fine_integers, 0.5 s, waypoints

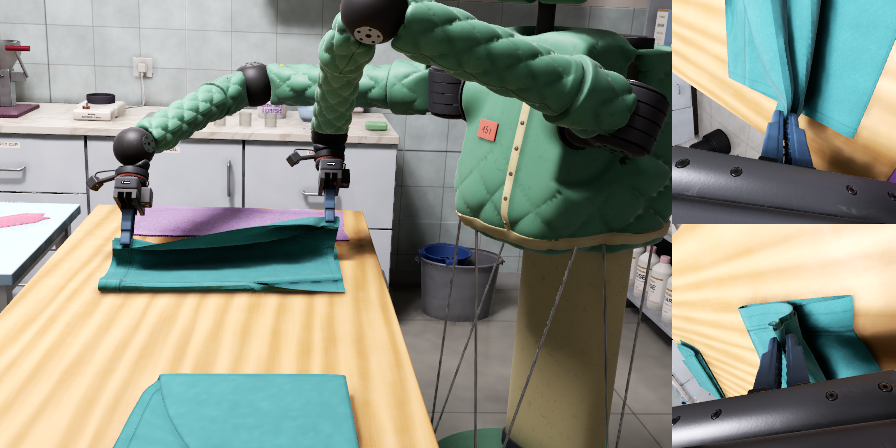R 870 -338 868, 28 49 -82, -41 -71 -57, 7. L 449 -220 894, 28 50 -82, -41 -71 -57, 4. Base. Camera 1383 1184 1375, -54 -79 -28, -83 55 4
86992,-33829,86772,-24612,6631,-2046,696,44878,-22019,89410,-24599,6566,-2014,391,0,0,0

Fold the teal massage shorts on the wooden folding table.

86696,-34364,84181,-24185,6481,-2186,783,44277,-22851,84584,-24205,6463,-2109,0,23,17,1
